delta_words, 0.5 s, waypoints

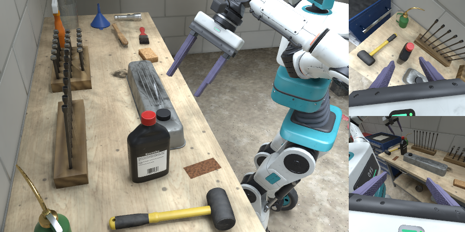R 363 399 1292, -51 48 -71, -75 17 65, 128. L 43 423 700, -51 82 -26, -78 -33 53, 80. Camera 1623, 2 61 79, 100 -4 0

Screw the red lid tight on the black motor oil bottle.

done
